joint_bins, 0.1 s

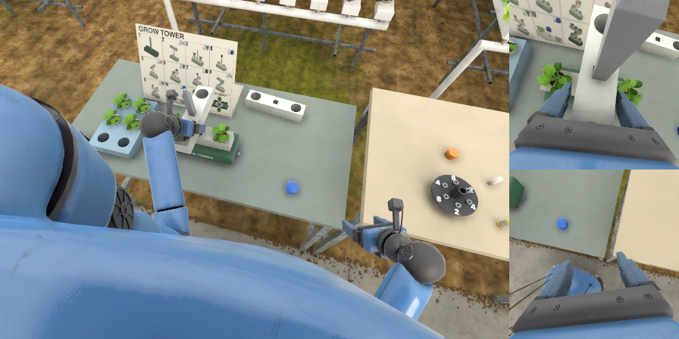R joints 13 -28 140 21 -86 142, 350 -196 204, 47 26 -85, 48 -88 0, 80. L joints 33 -3 114 16 -78 155, 488 410 187, 60 7 -80, 11 -99 0, 80. Torso joints 706. Base. Camera 88 22 891, 41 16 -90, 36 -93 0

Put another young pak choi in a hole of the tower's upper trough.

128 128 128 128 128 128 217 128 128 130 128 126 128 217 128 128 128 128
